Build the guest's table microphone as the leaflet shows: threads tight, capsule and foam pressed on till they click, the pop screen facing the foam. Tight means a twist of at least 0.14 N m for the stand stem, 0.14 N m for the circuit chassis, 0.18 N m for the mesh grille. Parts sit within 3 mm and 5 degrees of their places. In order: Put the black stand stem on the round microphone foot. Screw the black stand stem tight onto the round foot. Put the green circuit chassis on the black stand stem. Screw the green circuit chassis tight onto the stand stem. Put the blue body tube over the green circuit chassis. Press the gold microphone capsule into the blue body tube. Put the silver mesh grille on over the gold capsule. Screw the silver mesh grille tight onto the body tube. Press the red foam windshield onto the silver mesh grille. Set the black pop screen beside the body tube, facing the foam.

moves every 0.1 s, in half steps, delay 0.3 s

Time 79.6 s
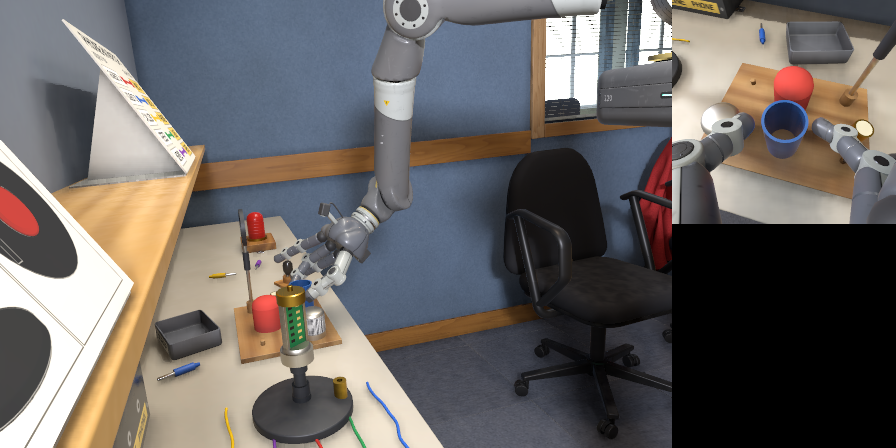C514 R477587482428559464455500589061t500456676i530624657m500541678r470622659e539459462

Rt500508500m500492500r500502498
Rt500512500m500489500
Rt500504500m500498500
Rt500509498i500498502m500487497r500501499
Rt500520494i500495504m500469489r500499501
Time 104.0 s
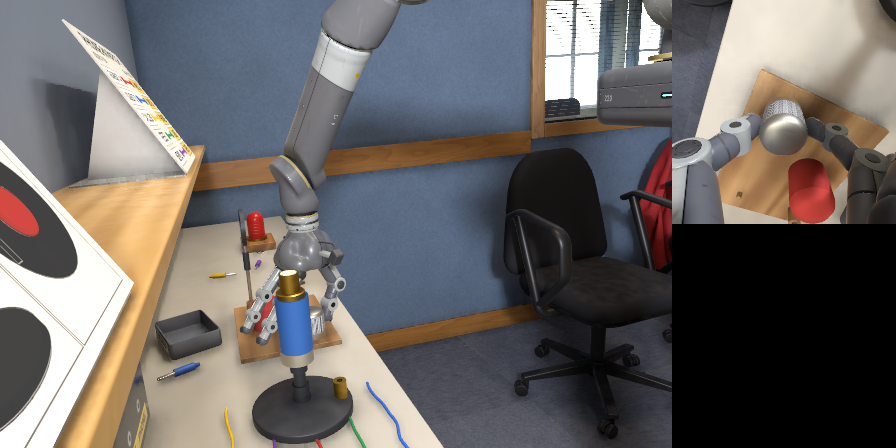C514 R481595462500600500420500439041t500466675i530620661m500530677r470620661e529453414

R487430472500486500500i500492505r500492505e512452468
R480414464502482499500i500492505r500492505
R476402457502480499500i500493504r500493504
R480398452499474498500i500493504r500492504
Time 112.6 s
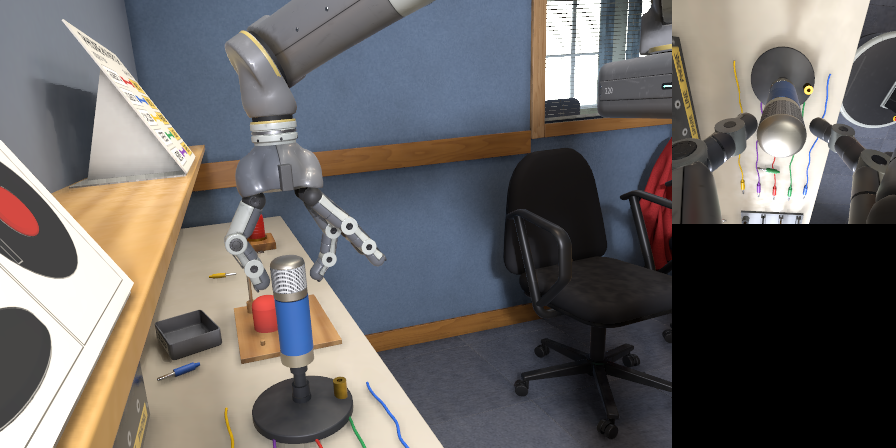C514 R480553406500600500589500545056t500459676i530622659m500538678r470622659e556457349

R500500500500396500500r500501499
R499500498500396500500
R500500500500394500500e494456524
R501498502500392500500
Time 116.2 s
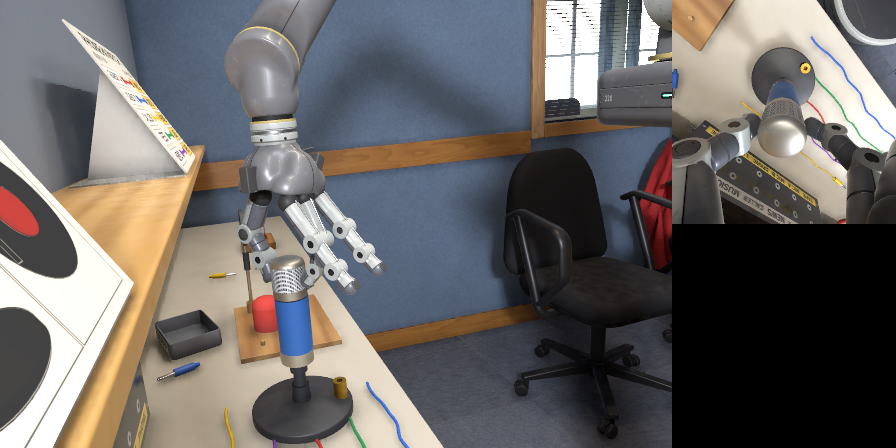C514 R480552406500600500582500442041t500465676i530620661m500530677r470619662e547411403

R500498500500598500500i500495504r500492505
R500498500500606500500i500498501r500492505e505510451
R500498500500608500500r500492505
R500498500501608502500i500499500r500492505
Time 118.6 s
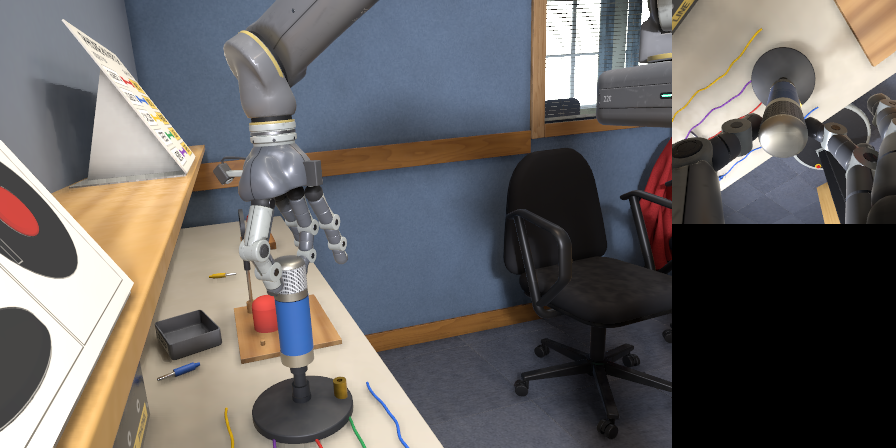C514 R479553406500600501566500575039t500467675i530594676m500530677r470597676e555447353

R502500499499604498500
R502500499500602500500
R502498499500594500500
R502498499500586500500
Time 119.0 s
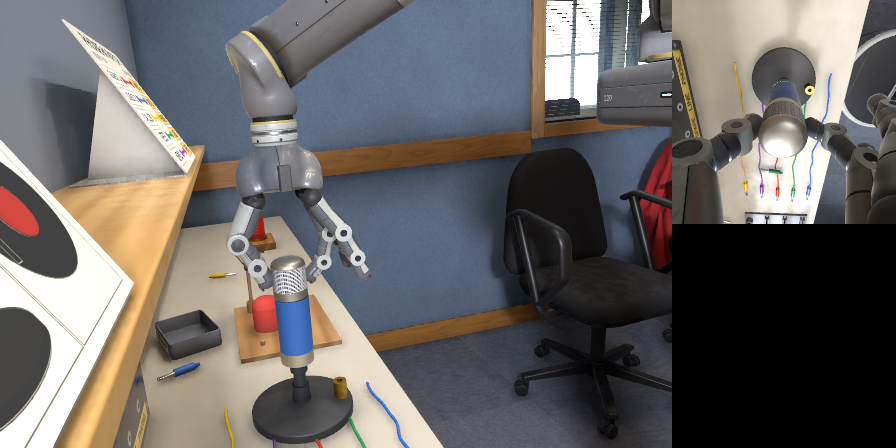C514 R480553406500600500600500504039t500467675i530594676m500530677r470597676e556458349

R502500499498584501500
R502500499498592501500e511564491
R500498500500588500500
R500498500500550500500
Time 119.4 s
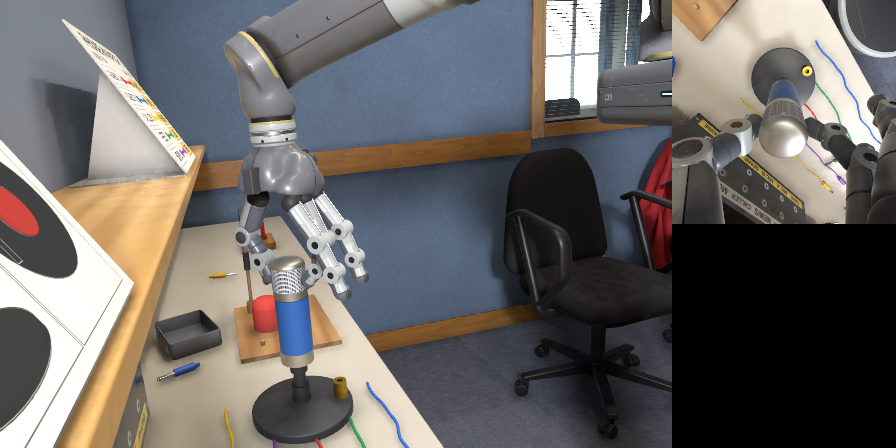C514 R480553406500600500580500439039t500467675i530594676m500530677r470597676e557466347

R500500500500514500500
hold
hold
Rt500524492m500464486
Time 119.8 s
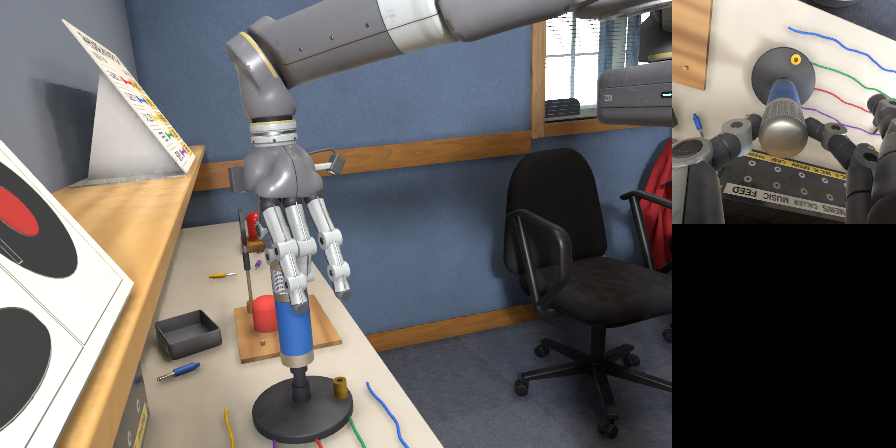C514 R480553406500600500548500412039t500467675i530594676m500530677r470597676e558474346

Rt500506499m500491498
Rt500499500m500501500
R500500500500492500500t500498500m500502500
R500500500500458500500t500497500m500503500
R501500502500420500500t500495500i500504498m500505500r500503498
R501500502501400502500t500494500i500516492m500506500r500515491e496462501
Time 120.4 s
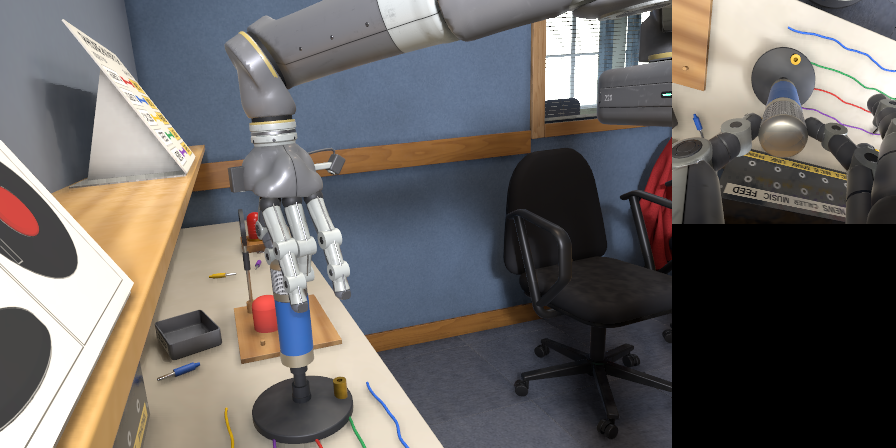C514 R480553406500600500549500413044t500465676i530594676m500532678r470597676e558473347

R501500502501394502500i500520489m500504500r500517490
R500498500500394500500t500499500i500519488r500518488
R500498500500396500500i500515489r500514489e494454511
R500498503500396500500i500511492r500510492
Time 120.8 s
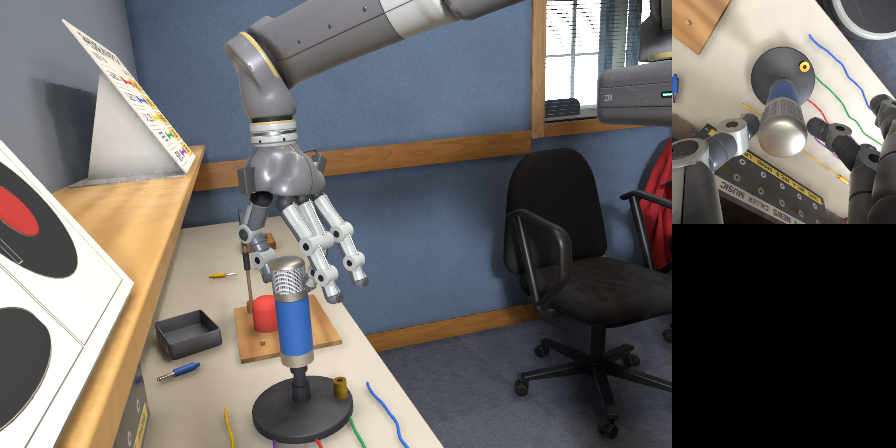C514 R480553406500600500591500458054t500460675i530604672m500537678r470605671e557465347

R501498502500396500500i500507494r500506495e495456512
R500498500500396500500r500503497
R500502500500394500500i500502498
R498500501500394500500i500504496r500501499e494458518
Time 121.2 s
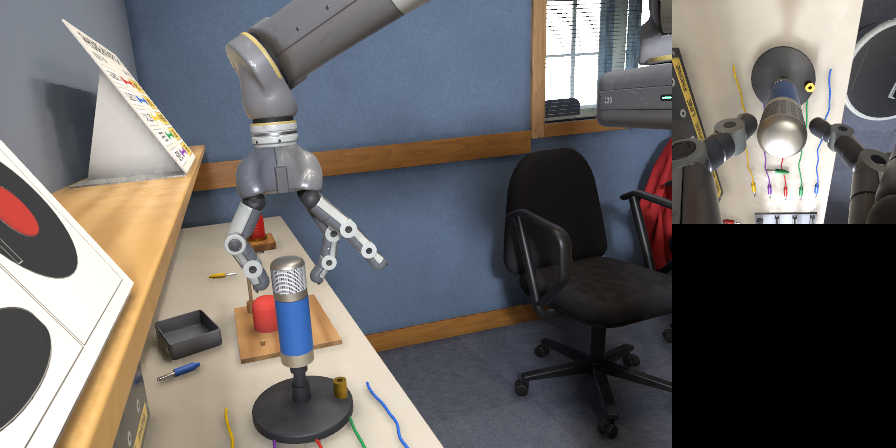C514 R480553406500600500593500537055t500459675i530623659m500538678r470622659e556454350

R498498501500396500500
R500498500500396500500r500501500
R500498500500392500500e495456525
R500500500500390500500
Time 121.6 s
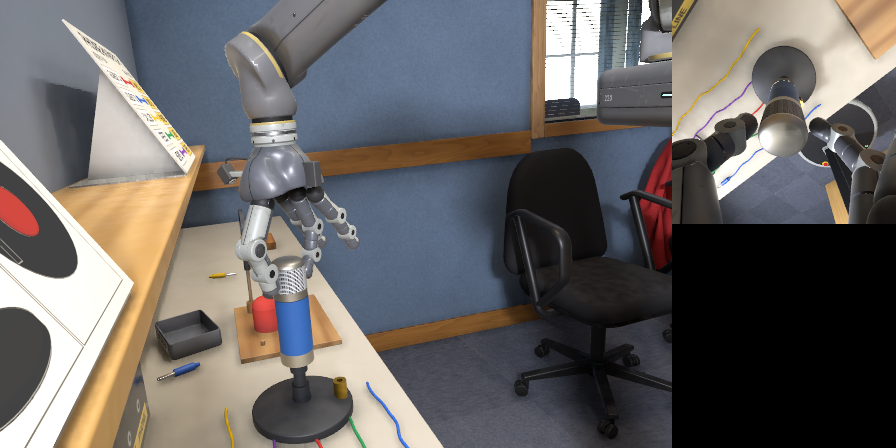C514 R480553406500600500537500593055t500459675i530622659m500538678r470624657e554444355

R500500500500390500500
R500498500500390500500e495456534
R500498500500392500500
R500500500500392500500
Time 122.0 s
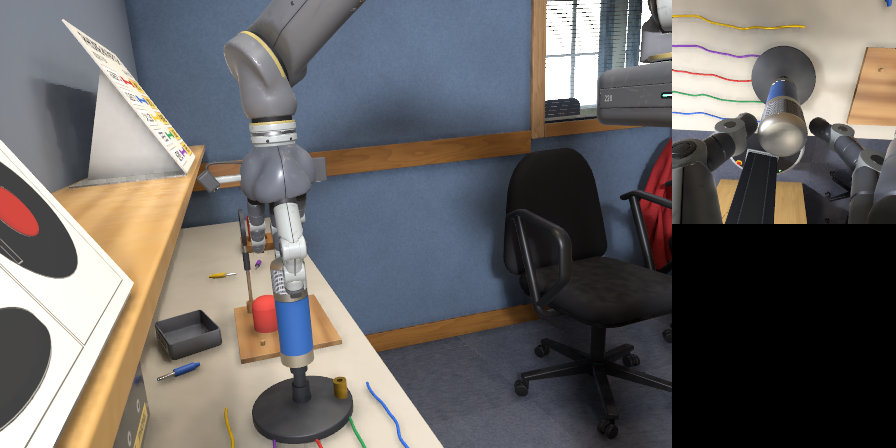C514 R480553406500600500455500589055t500459675i530622659m500538678r470625657e552434362

R500500500500390500500e494464539
R500498500500390500500
R502498499500390500500
R502498499500390500500e494470542
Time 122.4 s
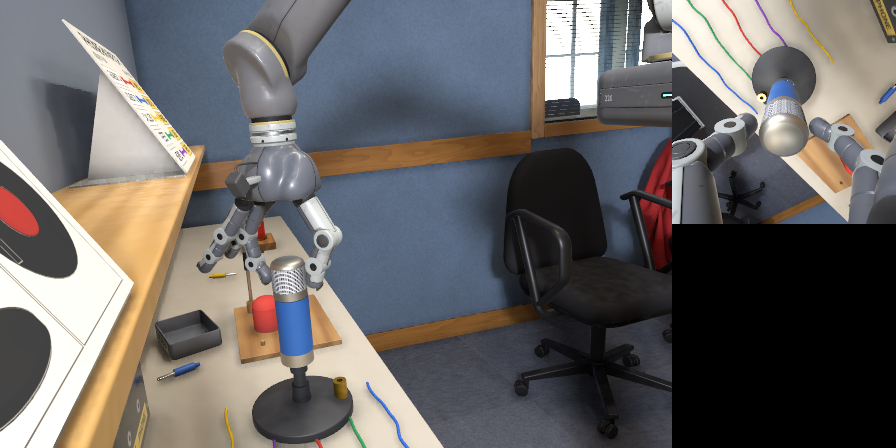C514 R479553406500600500403500526055t500459675i530622659m500538678r470625657e551425370

R500500500500392500500
R500500500500390500500
R500500500500390500500
R501500502500392500500e495482544
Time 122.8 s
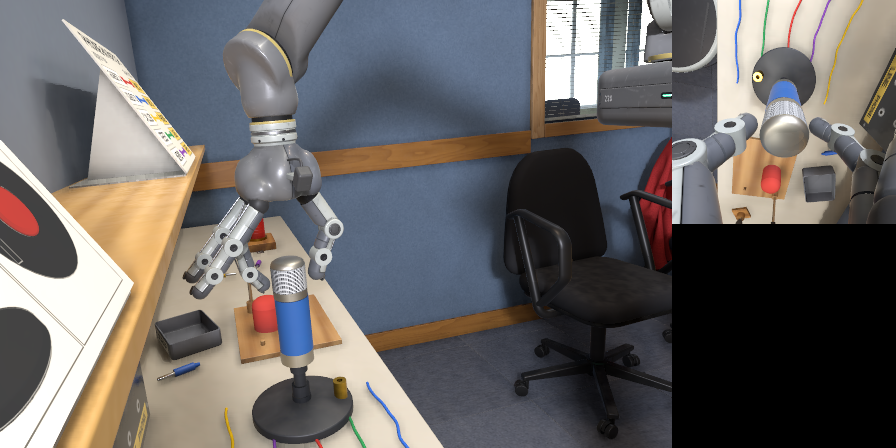C514 R480553406500600500417500444055t500459675i530622659m500538678r470625657e549418380

R501500502500392500500
R502498499500390500500
R500498500500390500500e495488544
R500500500500390500500
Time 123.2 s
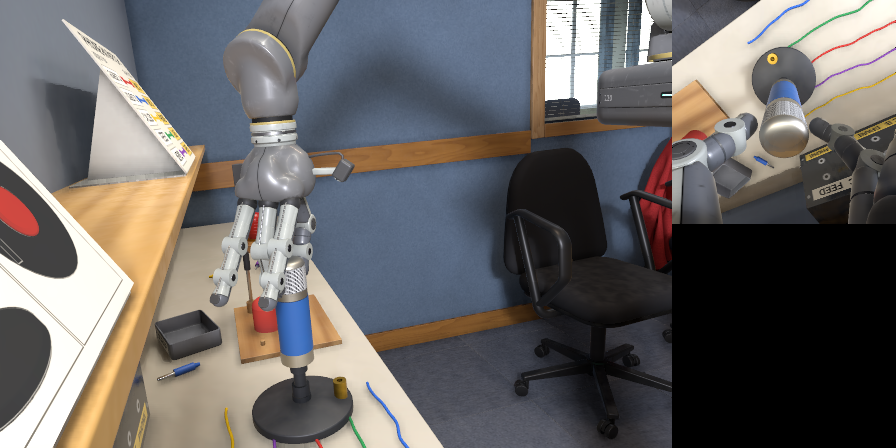C514 R480553406500600500488500401055t500459675i530622659m500538678r470625657e548414391

R500500500500390500500
R501500502500408500500
R501500502500452500500
hold
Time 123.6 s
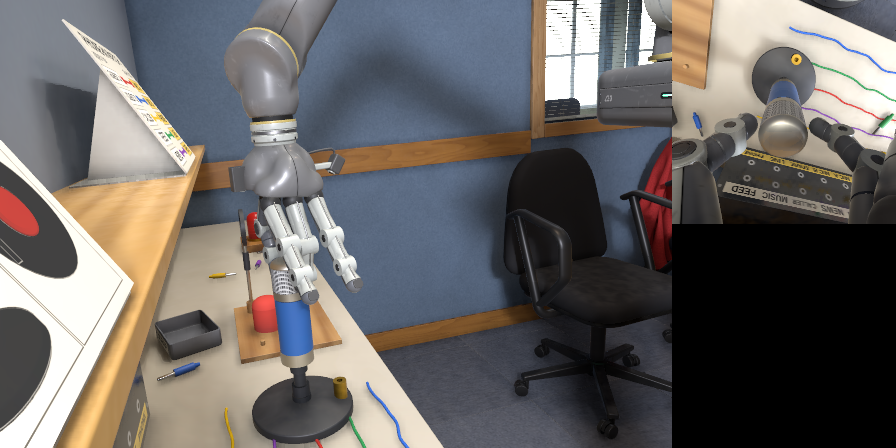C514 R480553405500600500567500426055t500459675i530622659m500538678r470625657e547411401

hold
hold
Rt500506500i500503497m500494500
Rt500501500m500499500
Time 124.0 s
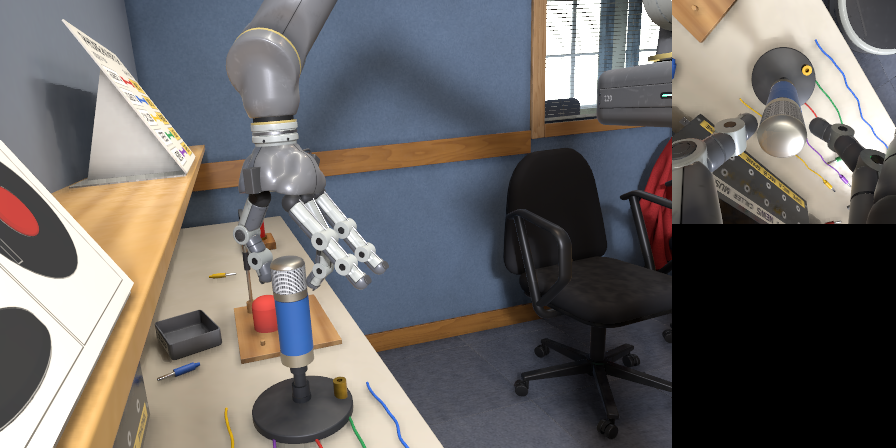C514 R480553405500600500587500451055t500459675i530622659m500538678r470625657e547411404

Rt500509498i500501499m500486497r500498502e498500510
Rt500503500i500503497m500497500r500500499
Rt500499501m500496501e498500513
R500498500500506500500t500509499i500503498m500486497r500499500
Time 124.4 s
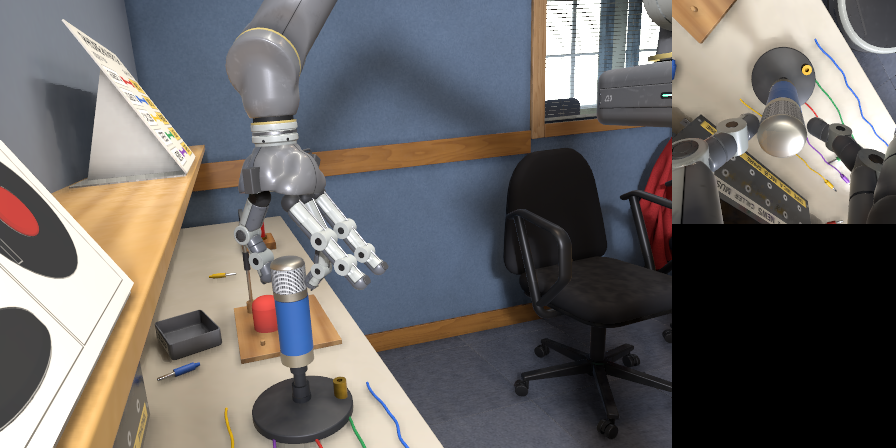C514 R480553406500600500587500451050t500462675i530621660m500535678r470625657e547411405

R500500500500534500500t500523493i500499500m500466487r500498501e500500503
R500500500500566500500t500536486i500495504m500451474r500496503
R498500501500584500500i500492506r500495504
R500498500500598500500t500536486i500492506m500450474r500496503
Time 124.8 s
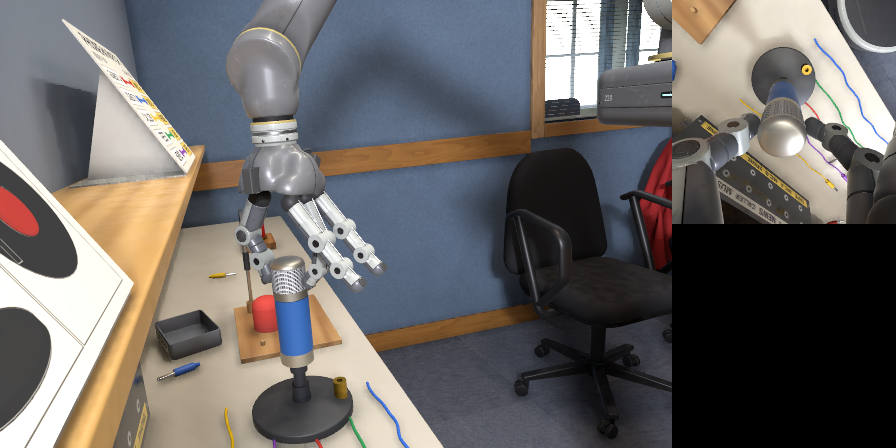C514 R480553406500600500584500446042t500464676i530622660m500530678r470619662e547411406

R500498500500608500500t500535486i500492506r500497502e504508452
R498498501500610500500i500492505
R500498500500610500500i500492505m500449473r500499500
R501498502500610500500i500492505e507514449
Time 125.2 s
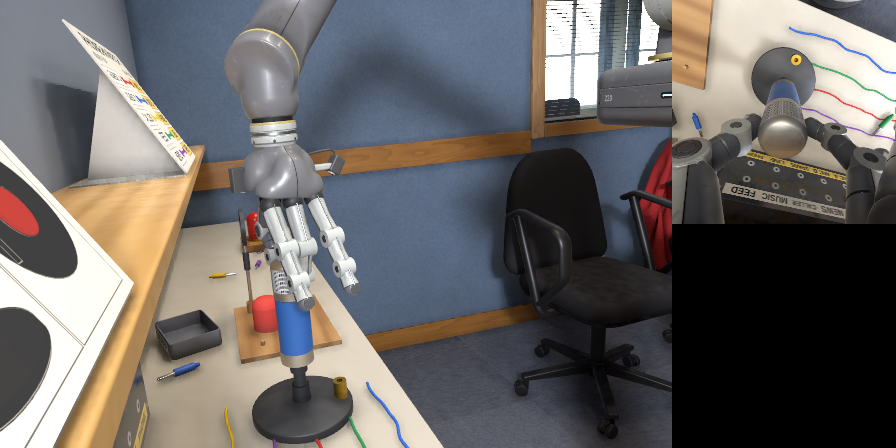C514 R480553406500600500530500405040t500466675i530613666m500529677r470610669e547412399

R500498503500610500500i500492504
R501498502502610499500
R500498503502610499500
R500500503502610499500i500495502r500505497e505526448
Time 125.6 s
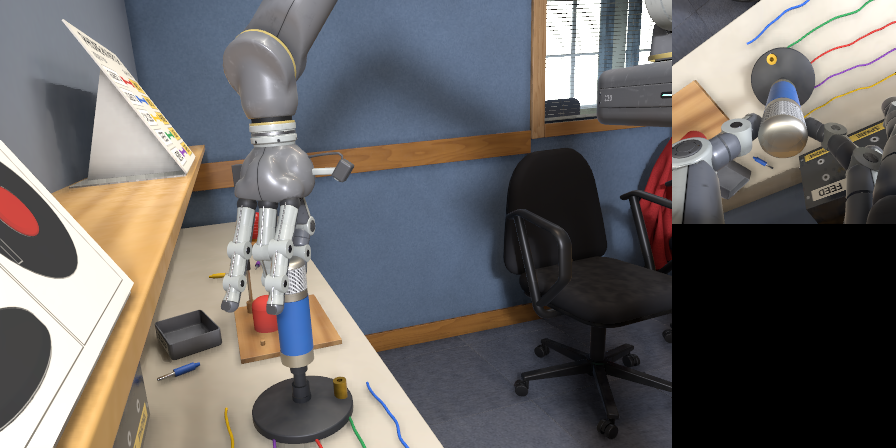C514 R480553405500600499448499415040t500467675i530604672m500530677r470603673e548415388

R503498503500610500500
R503498503500610500500
R503500503502610499500e508534451
R503500503502610499500
